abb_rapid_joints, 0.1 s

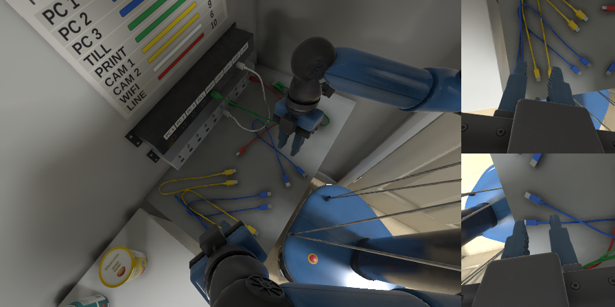R joints -28 1 109 18 -105 -49, 377 14 967, -8 29 -95, 99 -12 -12, 28. L joints 28 -15 138 21 -101 -38, 385 287 1056, 46 -15 -87, -31 -95 0, 28. Torso joints 804. Base. Camera 308 269 1464, 34 -29 -90, -81 -57 -13
T_ROB_R: MoveAbsJ [-27.7,1.2,108.9,17.6,-105.5,-48.8], vmax, fine, tool0;
T_ROB_R: g_MoveTo 27.9;
T_ROB_L: MoveAbsJ [27.6,-15.0,138.4,20.7,-101.4,-37.6], vmax, fine, tool0;
T_ROB_L: g_MoveTo 27.8;
Set_torso [803.5];
Set_base [0.0,0.0,0.0];

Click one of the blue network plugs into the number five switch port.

T_ROB_R: MoveAbsJ [-26.7,-0.4,105.8,24.6,-106.8,-63.4], vmax, fine, tool0;
Set_base [-0.1,0.0,0.0];
